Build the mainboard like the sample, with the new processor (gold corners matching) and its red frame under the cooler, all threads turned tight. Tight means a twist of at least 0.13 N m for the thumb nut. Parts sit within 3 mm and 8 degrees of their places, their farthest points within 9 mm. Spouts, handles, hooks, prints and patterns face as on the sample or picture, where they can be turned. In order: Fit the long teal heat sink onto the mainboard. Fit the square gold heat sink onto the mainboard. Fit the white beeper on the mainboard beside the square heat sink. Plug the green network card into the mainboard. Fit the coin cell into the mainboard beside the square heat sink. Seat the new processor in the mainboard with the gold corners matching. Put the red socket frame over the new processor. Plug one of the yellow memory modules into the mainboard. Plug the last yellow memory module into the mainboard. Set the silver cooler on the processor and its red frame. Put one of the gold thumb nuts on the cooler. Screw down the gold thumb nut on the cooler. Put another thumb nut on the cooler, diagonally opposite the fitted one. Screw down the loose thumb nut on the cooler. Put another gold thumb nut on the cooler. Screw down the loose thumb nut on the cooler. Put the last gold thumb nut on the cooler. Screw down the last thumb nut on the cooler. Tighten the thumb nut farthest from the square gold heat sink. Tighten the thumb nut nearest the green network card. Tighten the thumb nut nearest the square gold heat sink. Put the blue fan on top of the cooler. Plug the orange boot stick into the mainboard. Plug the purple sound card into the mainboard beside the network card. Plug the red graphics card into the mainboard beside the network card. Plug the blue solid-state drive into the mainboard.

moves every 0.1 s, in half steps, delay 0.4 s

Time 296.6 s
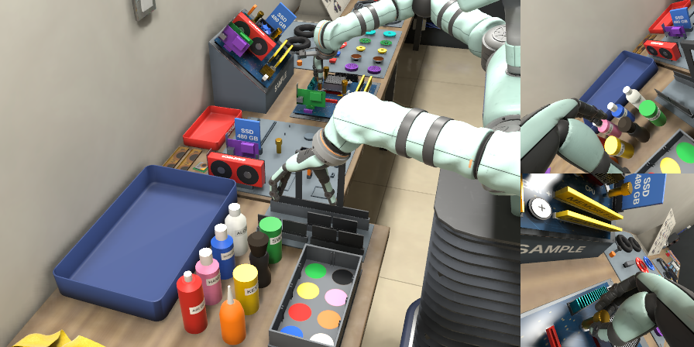C536 R537696642500600500485500599016t512524605i521551606m505554606e613635633 L512654440506600498594494466080t513510603i518411604m503410605e591609388

R503496500497398500500
R501496501499402501500t500506500i500494500m500495500
R501496501499400501500m500494500
R501496501499398501500t500506500i500493500m500494500e466536496
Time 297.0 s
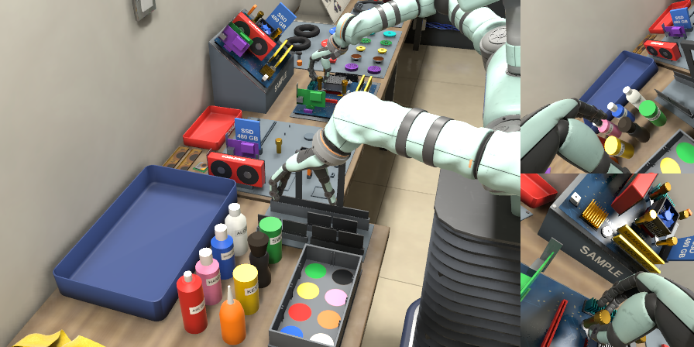C536 R538697641501600500417501556023t512521605i520557606m505557606e629636638 L512654440506600498594494466080t513510603i518411604m503410605e591609388

R503496500497394503500t500505500i500493500m500494500
R501496499497418503500t500500499i500493499m500499499
R500498497500500503500t500505498i500496498m500497498
R501498499503574500500t501512496i499495497m500495497
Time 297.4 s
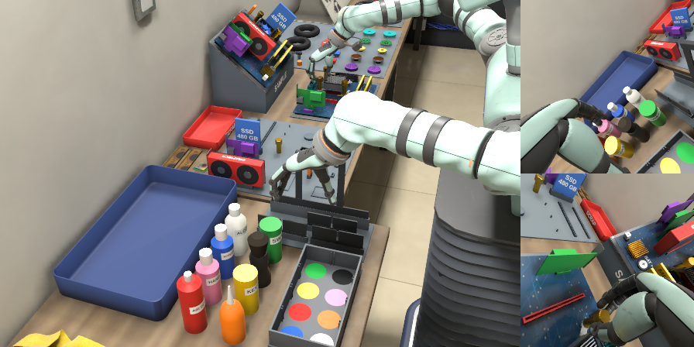C536 R538696641502600501401502484016t512525605i520553606m505554606e631639638 L512654440506600498594494466080t513510603i518411604m503410605e591609388

R504496498501600499500t502519494i498494497m500493497
R501496499500602500500m500492496
R500498497499600501500i498492497
R500496497500600503500m499491496e486474495
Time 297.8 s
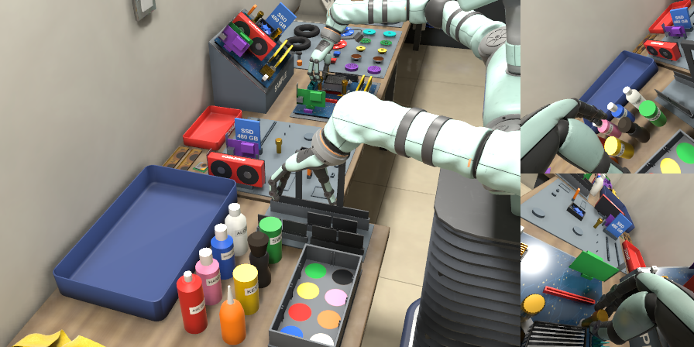C536 R538697641500600500418500443013t513524605i521549606m505551605e625644638 L512655441506600498594494466080t513510603i518411604m503410605e591609388

R499496499501602501500
R499496499501606501500
R500496500501608501500
R499496501503608500500
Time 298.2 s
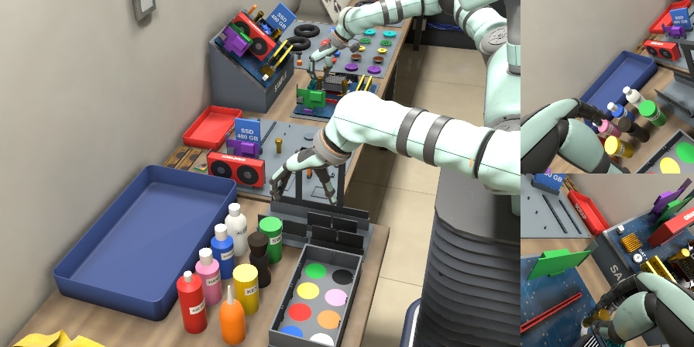C536 R538697641501600500401501515010t512527604i520549605m506551605e632636638 L513654440506600498594494466080t513510603i518411604m503410605e591609388

R499496501501608499500
R500496500501608499500t503513496i499494498m500494498e408496462
R501496501503608500500t501505498i499498499m500498499
R501496501503604500500t500499500i500501500m500501500
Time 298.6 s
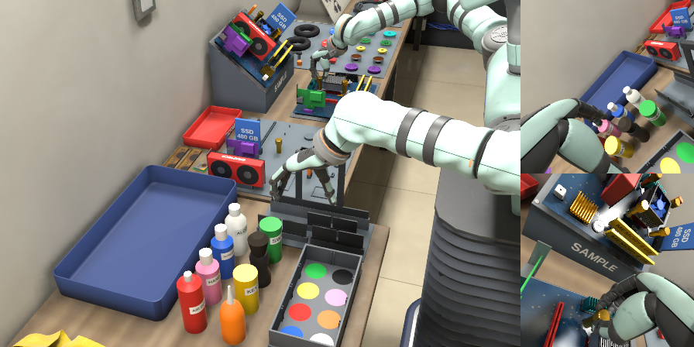C536 R538697641500600499441501581010t512527604i520549605m505551605e624634636 L512654440506600498594494466080t513510603i518411604m503410605e591609388

R501494501501568499500t500499500i500502500
Rt501499500i500502500m500502500
R503496500501504499500t501498500i500503500m500502500
Rt501496500i500506500m500504500
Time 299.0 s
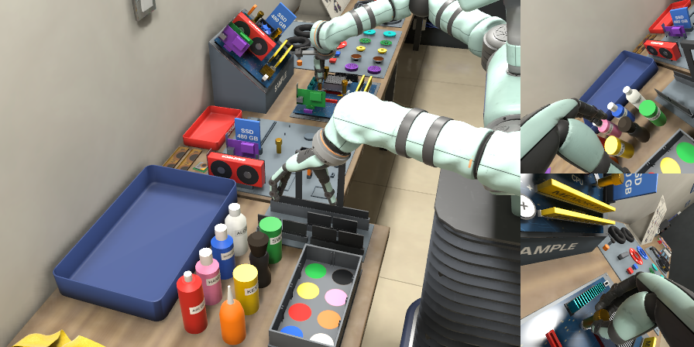C536 R538697642500600499518501598011t511526604i520549605m505551605e606634629 L512655440506600498594494466080t513510603i518411604m503410605e591609388

hold
Rt501498500
R501498499500476500500
R501498499500432500500
